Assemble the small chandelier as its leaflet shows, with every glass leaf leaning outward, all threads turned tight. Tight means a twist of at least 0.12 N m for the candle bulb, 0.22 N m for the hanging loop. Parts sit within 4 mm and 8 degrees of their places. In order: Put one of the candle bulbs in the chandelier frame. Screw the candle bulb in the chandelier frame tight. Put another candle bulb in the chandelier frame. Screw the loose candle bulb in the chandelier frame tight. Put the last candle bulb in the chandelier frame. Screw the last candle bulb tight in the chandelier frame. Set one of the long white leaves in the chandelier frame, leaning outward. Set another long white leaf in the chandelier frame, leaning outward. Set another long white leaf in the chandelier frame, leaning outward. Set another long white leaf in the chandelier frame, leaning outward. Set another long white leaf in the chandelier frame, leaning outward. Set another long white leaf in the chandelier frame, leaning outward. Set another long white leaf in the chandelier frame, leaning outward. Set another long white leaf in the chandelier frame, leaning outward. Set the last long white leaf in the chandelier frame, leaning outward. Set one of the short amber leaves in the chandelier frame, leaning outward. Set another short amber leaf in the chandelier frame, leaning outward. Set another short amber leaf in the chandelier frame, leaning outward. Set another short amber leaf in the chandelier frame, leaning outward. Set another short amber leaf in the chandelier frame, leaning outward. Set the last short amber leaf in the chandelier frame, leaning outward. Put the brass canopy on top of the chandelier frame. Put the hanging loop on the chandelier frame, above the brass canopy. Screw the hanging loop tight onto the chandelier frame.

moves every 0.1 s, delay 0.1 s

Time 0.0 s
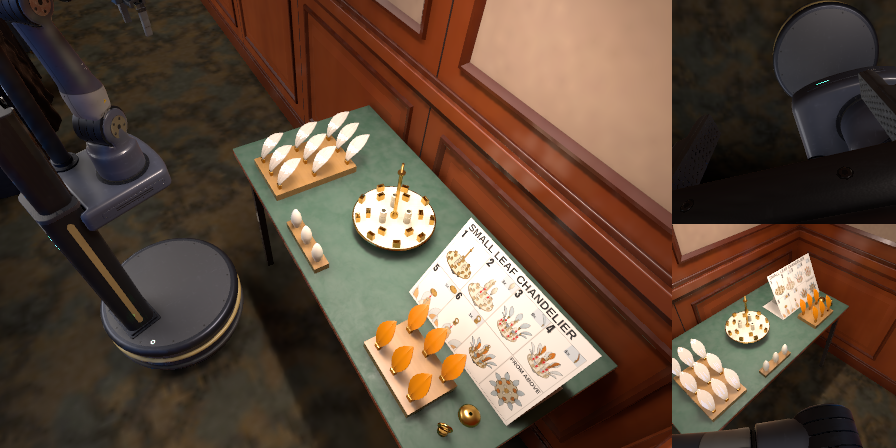C551 R354662576500600500573500432110e333606494

hold
B501498499
B503492497
R501500499 B505483494
B507475490
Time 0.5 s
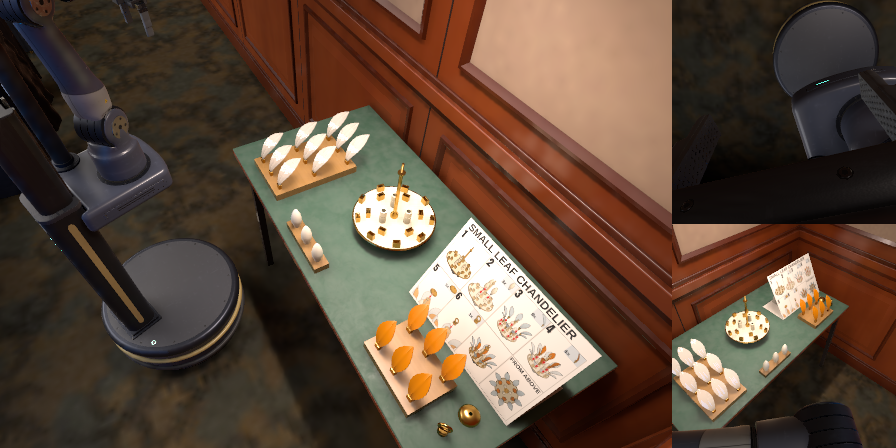C551 R357662574500600500573500431110e336606492

B509468487
B512460484
B514454482
B515448480
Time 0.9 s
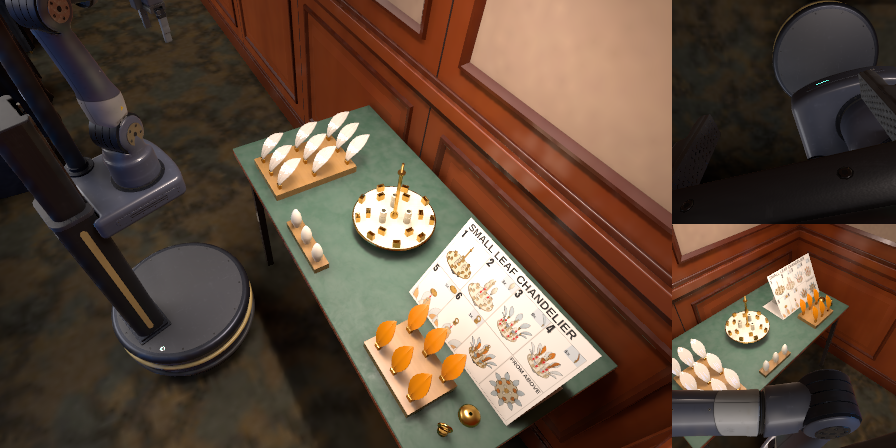C551 R377662564500600500569500428110e352606484

B517443478
B518438476
B518436475
B519434474
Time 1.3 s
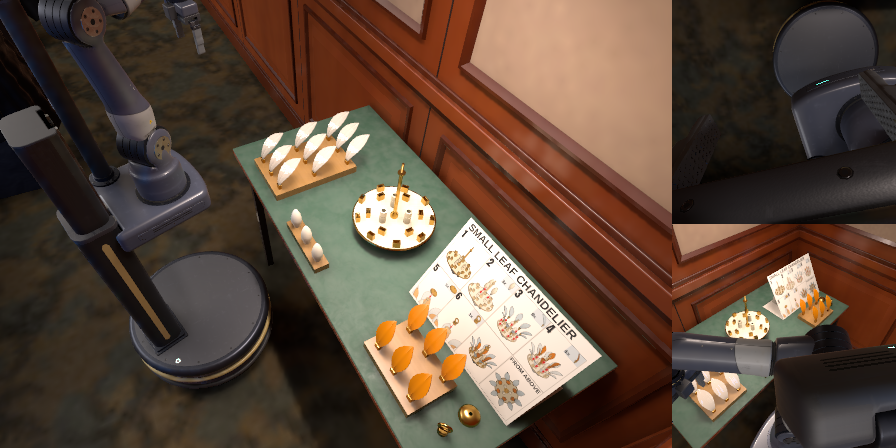C551 R406662547500600500564500423110e375606469

B519434474
B519434474
B519434474
B518436475
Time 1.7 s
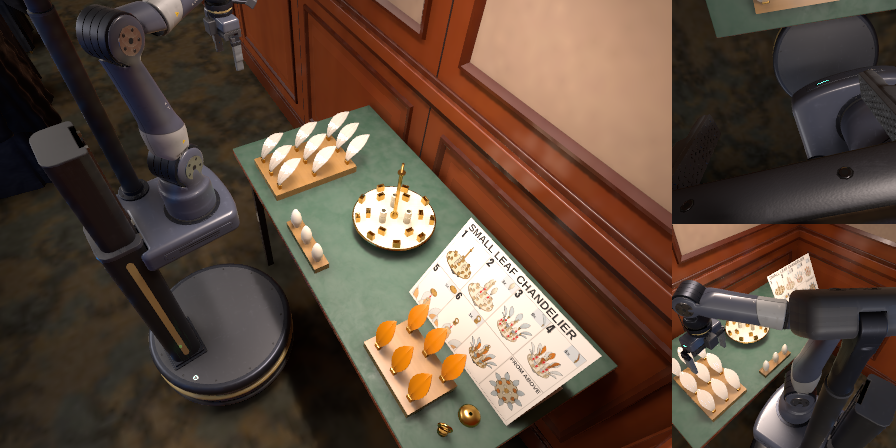C551 R437662526500600500557500418110e400606451

B517440476
B517443478
B515449480
B513454482
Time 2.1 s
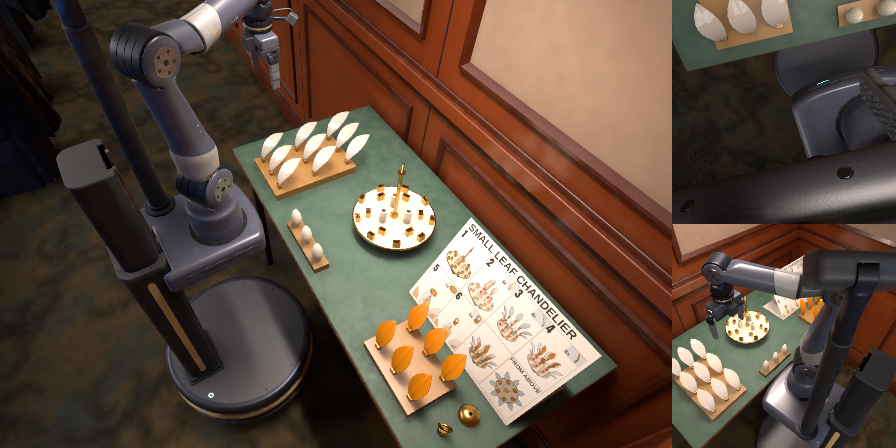C551 R463662506500600500552500414110e420606433

B511462485
B510469488
B508476490
B505484493
